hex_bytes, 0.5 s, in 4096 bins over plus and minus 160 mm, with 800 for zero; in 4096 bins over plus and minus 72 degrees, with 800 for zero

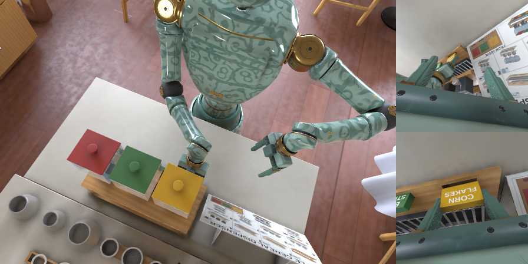R 42 1097 301, -13 94 -31, 93 0 -38, 69. L 276 894 315, -41 91 -7, 18 0 -98, 87. Base. Camera 1153, 6 90 43, 100 -7 0

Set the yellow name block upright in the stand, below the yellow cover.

8577FE8D880580180E77180080080080080080035C800800800
